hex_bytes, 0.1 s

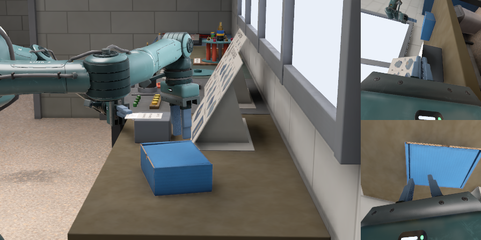R 3 365 1394, 6 100 -1, -49 4 87, 35. L -169 431 1875, 52 1 -86, 0 100 2, 3. Base. Camera 1305, 0 23 97, 100 0 0

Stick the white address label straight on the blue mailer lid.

7DD7D97F87EC8118E9B10800800800800800800F6E800800800
